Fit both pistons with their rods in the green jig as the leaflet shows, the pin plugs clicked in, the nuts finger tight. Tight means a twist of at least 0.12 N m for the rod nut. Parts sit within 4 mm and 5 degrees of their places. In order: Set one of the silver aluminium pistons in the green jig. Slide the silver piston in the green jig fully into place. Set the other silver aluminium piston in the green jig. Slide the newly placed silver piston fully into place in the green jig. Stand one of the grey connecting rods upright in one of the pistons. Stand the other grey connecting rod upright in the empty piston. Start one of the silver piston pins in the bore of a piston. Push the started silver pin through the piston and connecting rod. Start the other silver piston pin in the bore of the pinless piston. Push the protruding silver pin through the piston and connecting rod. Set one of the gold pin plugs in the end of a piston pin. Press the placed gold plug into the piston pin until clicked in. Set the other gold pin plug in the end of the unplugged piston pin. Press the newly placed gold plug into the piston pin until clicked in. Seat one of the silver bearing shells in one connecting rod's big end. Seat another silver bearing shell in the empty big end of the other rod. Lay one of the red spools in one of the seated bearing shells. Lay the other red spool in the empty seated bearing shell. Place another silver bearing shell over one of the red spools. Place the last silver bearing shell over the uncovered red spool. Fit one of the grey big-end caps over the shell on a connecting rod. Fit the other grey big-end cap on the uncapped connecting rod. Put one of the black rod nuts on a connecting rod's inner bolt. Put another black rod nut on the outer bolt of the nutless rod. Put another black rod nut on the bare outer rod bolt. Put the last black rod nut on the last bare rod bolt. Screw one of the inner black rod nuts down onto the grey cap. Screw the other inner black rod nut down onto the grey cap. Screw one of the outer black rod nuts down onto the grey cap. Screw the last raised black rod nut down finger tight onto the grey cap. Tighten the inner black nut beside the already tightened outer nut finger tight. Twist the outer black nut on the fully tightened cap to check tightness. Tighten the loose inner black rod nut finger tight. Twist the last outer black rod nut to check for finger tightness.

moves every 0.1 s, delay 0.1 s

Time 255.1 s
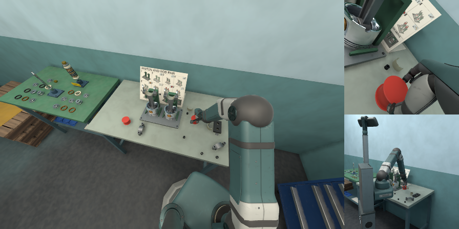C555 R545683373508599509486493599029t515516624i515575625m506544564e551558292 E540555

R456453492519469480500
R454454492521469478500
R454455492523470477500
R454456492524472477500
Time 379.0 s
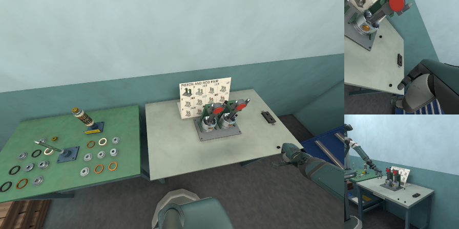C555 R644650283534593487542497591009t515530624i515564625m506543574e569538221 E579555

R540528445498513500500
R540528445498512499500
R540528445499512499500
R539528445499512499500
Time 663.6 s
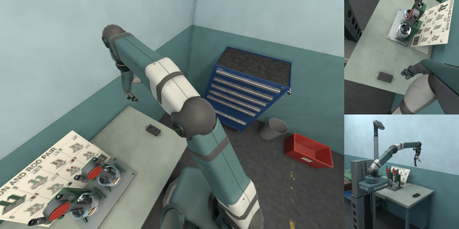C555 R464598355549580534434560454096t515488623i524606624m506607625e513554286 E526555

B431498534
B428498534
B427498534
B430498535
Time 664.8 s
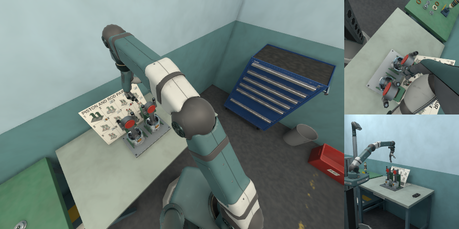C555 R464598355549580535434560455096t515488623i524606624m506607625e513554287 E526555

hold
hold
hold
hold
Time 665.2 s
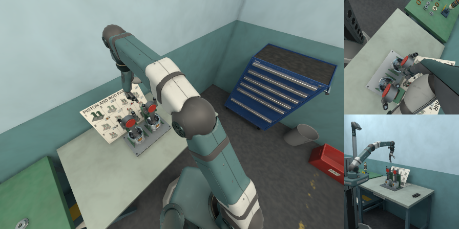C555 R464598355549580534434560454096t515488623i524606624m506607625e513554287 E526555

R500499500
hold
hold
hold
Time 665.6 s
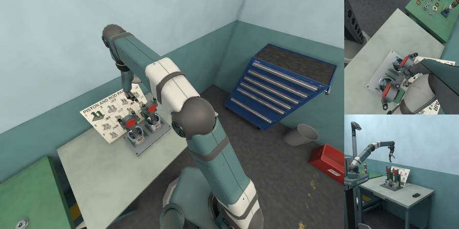C555 R464598355549580534434560454096t515488623i524606624m506607625e513554287 E526555

R496501498500495500500 B500500500
R491504496500488500500
R484507492500478500500
R477509489500470500500
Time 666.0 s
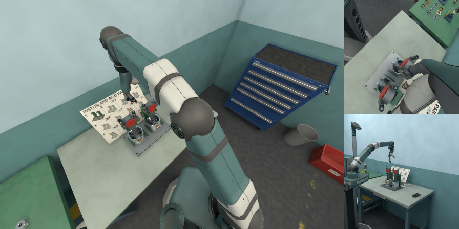C555 R461600354543580542443560444096t515488623i524606624m506607625e511554286 E526555

R470512486500461500500
R466514485500455500500
R464516485500452500500
R463516485500451500500
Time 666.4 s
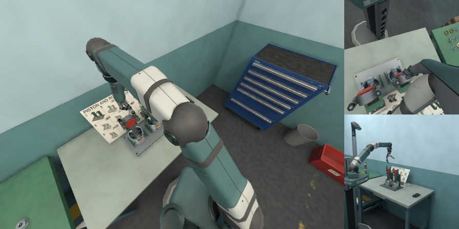C555 R446605349512580559484560422096t515488623i524606624m506607625e507555282 E526555

R463516486500451500500
R463515487500452500500
R466513489500457500500
R471512491500464500500
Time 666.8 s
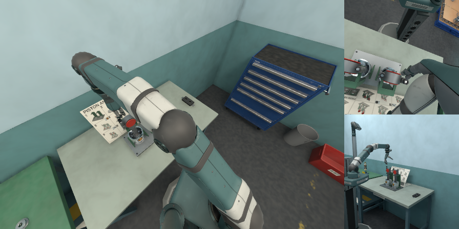C555 R430611344473580553536560428096t515488623i524606624m506607625e500559280 E526555

R479509493500474501500
R486505495500482501500
R493502498500491500500
hold
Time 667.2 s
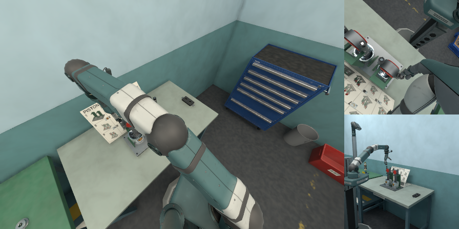C555 R422614341459580544555560441096t515488623i524606624m506607625e497563280 E526555

hold
hold
R500504500
R500508500
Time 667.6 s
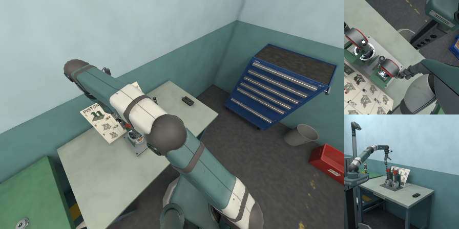C555 R422615341459580544555560441096t515488623i524606624m506607625e497563280 E526555

R500510500
R500509499
R500509499
R501509500500503500500
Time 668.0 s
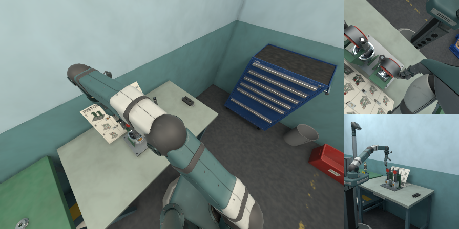C555 R422618341459580544554560441096t515488623i524606624m506606625e497563280 E526555

R506507504500523500500
R511505508500546500500
R514505508501559500500m501505500
R516505505501562501500
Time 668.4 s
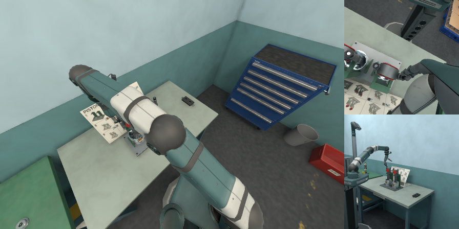C555 R427619343487580558519560422096t515488623i524606624m506602625e496564282 E526555

R517504501501562501500m501507500
R517504498500562500500m501508500
R516505495500562500500
R515505491500562500500m502508500
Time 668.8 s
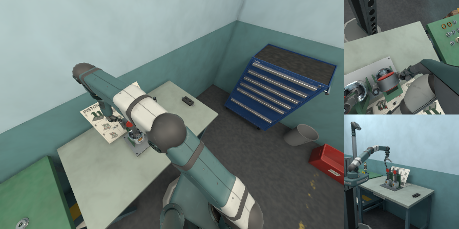C555 R434619342530580552460560431096t515488623i524606624m506603625e497564282 E526555

R512505488500562500500m502509500
R509505486499561499500
R506506485499561499500m502509500
R503506484499561499500
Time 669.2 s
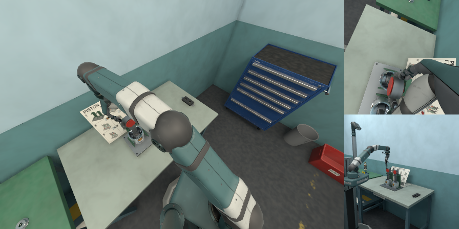C555 R439619334559581506420559495096t515488623i524606624m506604626e501559281 E526555

R499506484498560499500m502510499
R496506485498559499500
R492506486498559498500m501509499
R489506488498560498500m500509499
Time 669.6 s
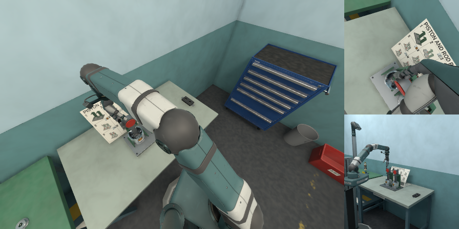C555 R436619326542581460441558556096t515488623i524606624m508606626e503555279 E526555

R487506491498560498500
R486506493498559498500m499509499
R485507496498559498500
R484507500498559498500
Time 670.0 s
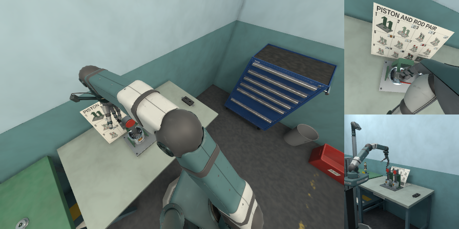C555 R428619323498581441500559581096t515488623i524606624m507606626e504554277 E526555

R485507503498559498500
R485507506498559499500m499509498
R487507509499559499500
R489507512499560499500m499509498
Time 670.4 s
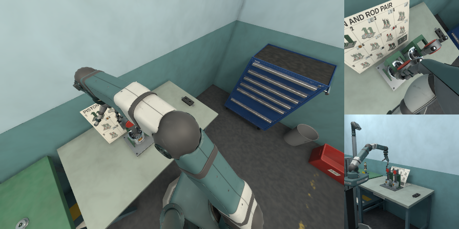C555 R421619327455580460559560554096t515488623i524606624m507606625e502555277 E526555

R492507514499560499500
R494507515500560499500
R497507516500560500500m498509499
R500506516501557500500
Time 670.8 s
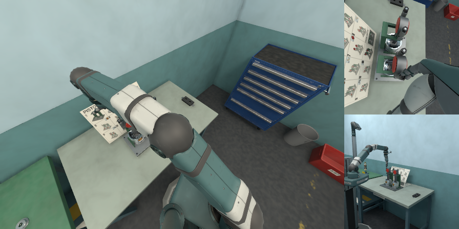C555 R419619334441580505580559492096t515488623i524606624m507606625e499559279 E526555

R500506511501538501500
R499506505501516501500
hold
Rm500508499
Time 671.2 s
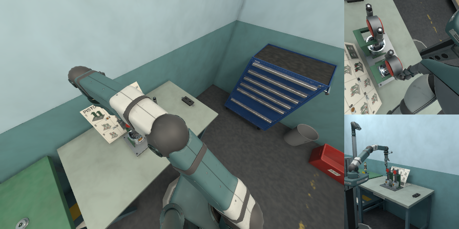C555 R420619338446581524573559466096t515488623i524606624m506607625e498561279 E526555

hold
R497500501
R497495499501496501500
R496495494501476501500m500507499
R497497487501455501500
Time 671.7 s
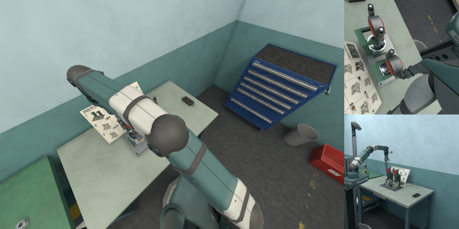C555 R419618336443580518577559476096t515488623i524606624m506614624e499560279 E526555

R499498484500443501500m501495501
R502499483500441500500m501493501
R506500485500441500500m500493501
R509500486500442501500
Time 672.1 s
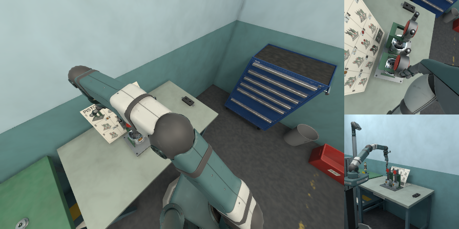C555 R420617328448580471570560539096t515488623i524606624m507608625e501556277 E526555

R512500488500441500500
R513500490500441500500
R515500494500442500500
R516500497500442500500
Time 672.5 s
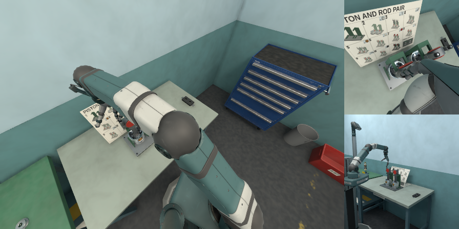C555 R426617323486580442519560578096t515488623i524606624m506607625e503554277 E526555

R517499500500441500500
R516500503500441500500
R515500506500442500500
R513500509500442500500
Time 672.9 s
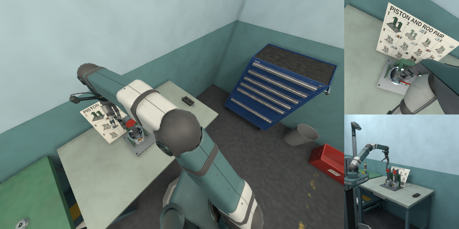C555 R435617324533580450456560567096t515488623i524606624m506607625e503555278 E526555

R511500512500441500500
R509500514500441500500
R506500515500441500500
R503500516500440500500
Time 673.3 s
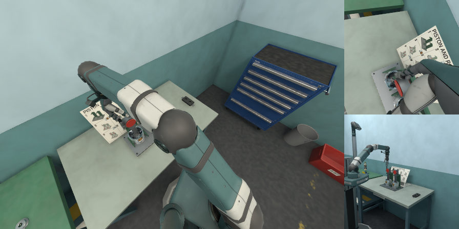C555 R439617331559580491421560512096t515488623i524606624m506607625e502559281 E526555

R499500517500440500500
R495500516500439500500
R492500514500439500500
R489500512500439500500
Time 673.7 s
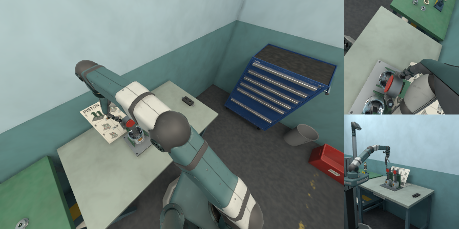C555 R437617340546580539439560449096t515488623i524606624m506607625e499562282 E526555

R487500510500439500500
R485500507500439500500
R483500503500439500500
R483500499500439500500
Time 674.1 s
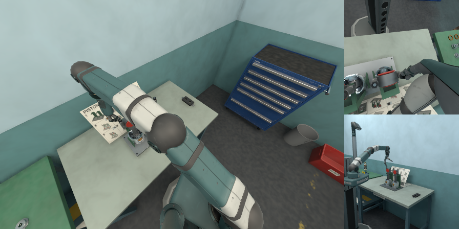C555 R429617343501580560499560420096t515488623i524606624m506607625e497564282 E526555

R484502496500438500500
R486504494500442500500
R491507495500462500500
R497508498500489500500
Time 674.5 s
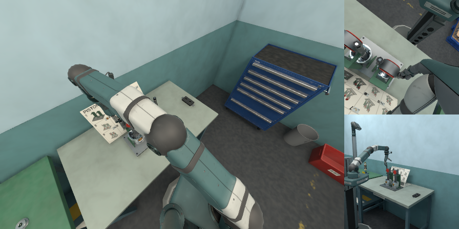C555 R422619341460580545554560441096t515488623i524606624m506605625e497563280 E526555

R505507503500522500500
R511506507500546500500m501503500
R514505508500559500500m501505500
R516505505501563501500m502507500
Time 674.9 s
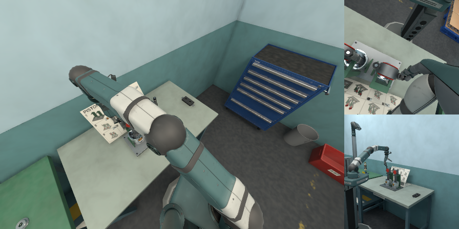C555 R426619343480580556527560425096t515488623i524606624m506602625e497563281 E526555

R517505501501563501500m502508500
R517505498500563500500m501509500
R516505495500562500500m502510499
R514505492500562500500m502510499
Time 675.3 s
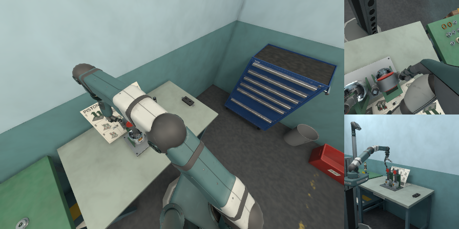C555 R435619341535580549453560436096t515488623i524606624m506602626e498564282 E526555

R512506488500562500500m502511499
R510506486499562499500
R506506484499562499500m502511499
R502506484499562499500m502511499
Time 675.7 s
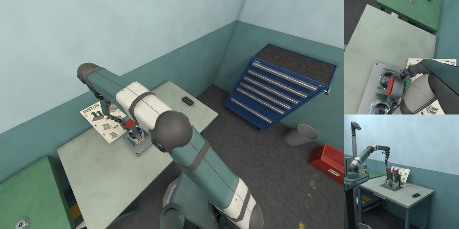C555 R439619334559581506420559494096t515488623i524606624m507604625e501560281 E526555

R499506484498561499500
R496506484498560499500
R492506486498560498500m501510498
R489507488498560498500
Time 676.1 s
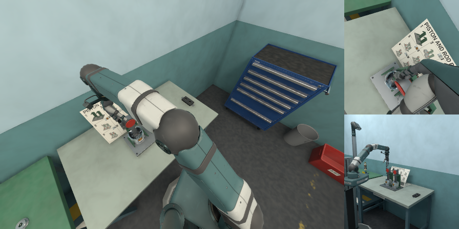C555 R436619326542581460440558556096t515488623i524606624m507606625e503555279 E526555

R486507491498560498500m500510498
R485507493498560498500
R484507496498559498500
R484507499498559498500m500509499
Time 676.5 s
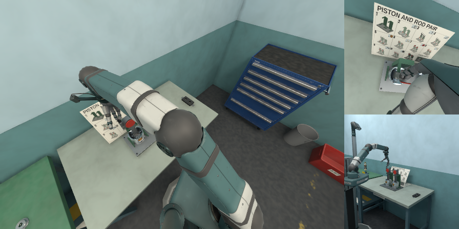C555 R428619323498581441499559581096t515488623i524606624m507607625e503554277 E526555

R484507503498559498500
R485508506498560499500
R486508509499560499500
R488508511499560499500m500508500
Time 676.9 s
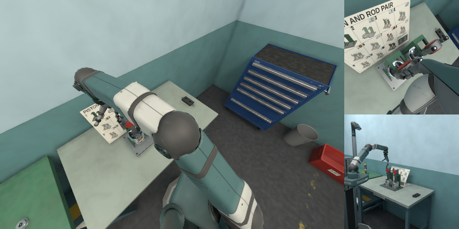C555 R421619327455580460558560555096t515488623i524606624m507607625e502555277 E526555

R491508514499561499500
R494508516500561500500
R497508516500561500500m499508499
R499508516501557500500
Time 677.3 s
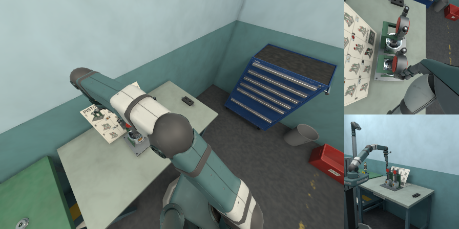C555 R419619334441580505580560493096t515488623i524606624m507606626e499559279 E526555

R499508511501538501500
R498507506501517501500m499509499
hold
hold
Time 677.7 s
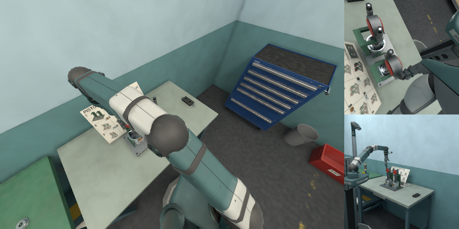C555 R419619337446581524574559467096t515488623i524606624m506606625e497562280 E526555

hold
R498501501
R497496500501497502500m499509499
R497495494501477502500
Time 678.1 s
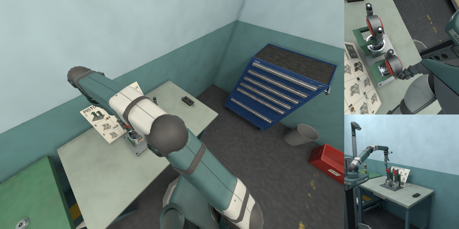C555 R419618337446581523574559468096t515488623i524606624m506610626e498561279 E526555

R498497488501455501500
R500499484500443501500m500502499
R502500484500442500500m501495500
R505500485500441501500m501492501
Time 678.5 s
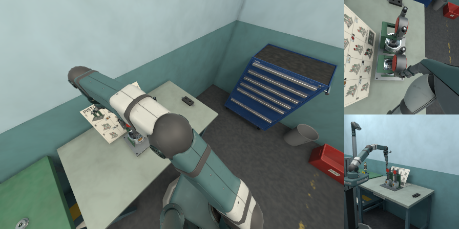C555 R419618330443580482577560523096t515488623i524606624m506614624e500557277 E526555

R508499486500441501500
R512500488500441500500
R513500490500442500500
R515500494500442500500
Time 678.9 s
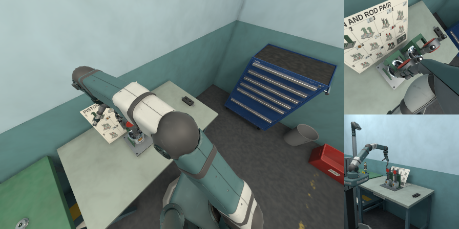C555 R424618323474580446534560572096t515488623i524606624m507607625e503555277 E526555

R516499497500442500500
R517500500500441500500
R516501503500441500500
R515500506500442500500
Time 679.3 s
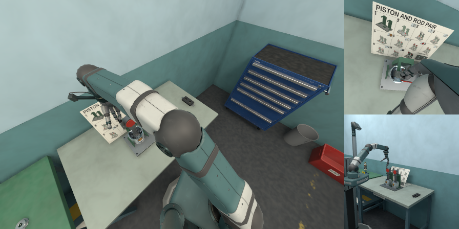C555 R432618323522580444470560574096t515488623i524606624m507607625e504555278 E526555

R514500509500442500500
R512500512500441500500
R509500514500441500500
R505500516500440500500
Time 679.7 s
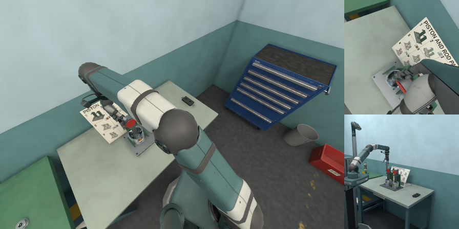C555 R439618329556580479425560529096t515488623i524606624m507607625e502557280 E526555

R502500516500440500500
R499500516500440500500
R496500516500439500500
R492500515500439500500
